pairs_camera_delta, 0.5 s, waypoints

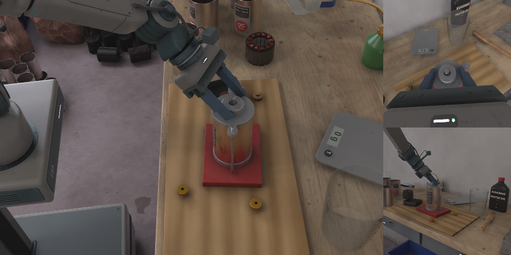R 83 -50 919, 67 67 31, -44 70 -56, 58. Camera 868, -6 -64 -76

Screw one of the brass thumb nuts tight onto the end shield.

position x=+13 y=+15 z=-45 rotation rx=+8.4 ry=-1.1 rz=+7.6
